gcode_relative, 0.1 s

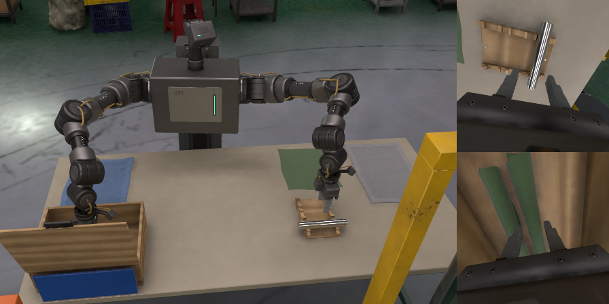R 666 -323 79, 7 1 -100, 99 11 7, 42. L 527 478 133, 0 0 -100, 100 10 0, 52. Base. Camera 1632 122 1259, -78 1 -63, 0 100 1

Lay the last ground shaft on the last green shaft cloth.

T1 G91 G1 X-0.3 Y0.0 Z10.8
T2 G91 G1 X1.7 Y0.2 Z-7.0 A0.0 B0.1 C0.3 S51.6
